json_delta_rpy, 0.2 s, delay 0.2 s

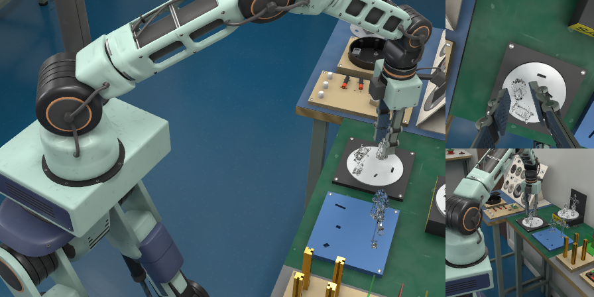R 427 483 64, 0 0 -100, 73 -69 0, 34. Base. Camera 731 -580 1034, -41 60 -69, 83 55 -2

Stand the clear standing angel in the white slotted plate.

{"arm": {"position": {"x": 11.8, "y": -33.7, "z": 25.4}, "rotation": {"roll": -0.1, "pitch": 0.2, "yaw": 5.1}, "grip": 0.34}}
